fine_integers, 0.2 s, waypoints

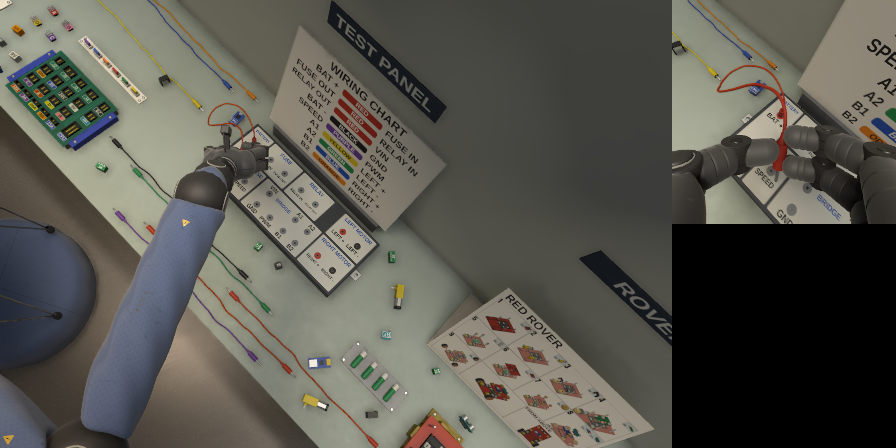R 842 -284 190, 46 44 -78, 79 -60 13, 3, tips 0 -16 159, 15 9 160, -15 10 160. Base. Camera 618 -748 1277, 28 17 -94, 83 -53 15
84161,-28365,18954,-24780,-13007,-9573,278,0,-1604,15870,1517,891,15978,-1517,956,16034,0,0,0

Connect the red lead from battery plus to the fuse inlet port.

92870,-26401,13264,-22447,-9960,-13491,0,0,-1114,15631,1517,514,15771,-1517,479,15809,-11,41,-6
